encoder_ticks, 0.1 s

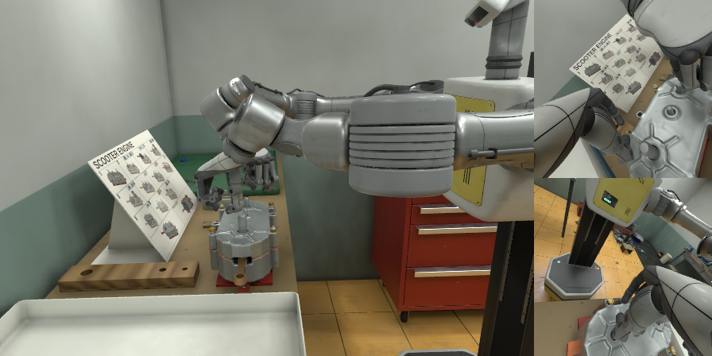R joints 77 41 -55 90 122 -96 -74, 585 -73 934, 1 0 -100, -80 60 0, 9, tips 17 32 122, 19 69 124, 7 47 80, -11 43 71. L joints 85 56 -80 116 61 -59 59, 660 74 940, 0 0 -100, -87 49 0, 9, tips 17 -33 122, 18 -69 123, 7 -47 80, -11 -43 71. Torso joints 614. Base. Camera 546 822 1243, 2 -96 -30, -100 -1 -4
2928,2518,1426,3074,3436,961,1204,9,17,32,122,19,69,124,7,47,80,-11,43,71,3010,2681,1142,3370,2741,1378,2724,9,17,-33,122,18,-69,123,7,-47,80,-11,-43,71,614,0,0,2048

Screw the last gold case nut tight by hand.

2935,2511,1411,3082,3451,933,1154,9,17,32,122,19,69,124,7,47,80,-11,43,71,3006,2656,1136,3358,2693,1321,2831,9,17,-33,122,18,-69,123,7,-47,80,-11,-44,71,613,0,0,2048
